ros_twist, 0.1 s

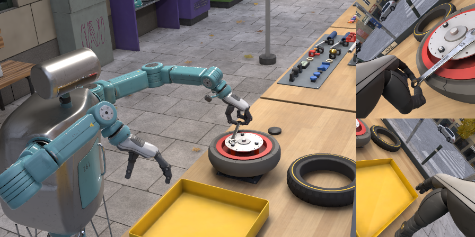R 447 -262 265, 0 0 -100, 100 0 0, 96, tips 15 -12 123, 21 106 124, 4 106 125. L 644 363 111, 0 0 -100, -100 6 0, 5, tips 18 -32 106, 18 -61 108, 6 -44 63. Base. Camera 827 -1395 1020, -21 87 -44, 98 20 -8

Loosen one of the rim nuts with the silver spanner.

right_twist: {linear: {x: 0.000, y: 0.000, z: 0.000}, angular: {x: 0.00, y: 0.00, z: 0.00}}
right_gripper: {position: 0.096}
right_thumb: {thumb_x: 0.000, thumb_y: 0.000, thumb_z: 0.000}
right_index: {index_x: 0.000, index_y: 0.000, index_z: 0.000}
right_middle: {middle_x: 0.000, middle_y: 0.000, middle_z: 0.000}
left_twist: {linear: {x: 0.000, y: 0.000, z: 0.000}, angular: {x: 0.00, y: 0.00, z: 0.00}}
left_gripper: {position: 0.000}
left_thumb: {thumb_x: 0.000, thumb_y: 0.000, thumb_z: 0.000}
left_index: {index_x: 0.000, index_y: 0.000, index_z: 0.000}
left_middle: {middle_x: 0.000, middle_y: 0.000, middle_z: 0.000}
cmd_vel: {linear: {x: 0.000, y: 0.000}, angular: {z: 0.00}}
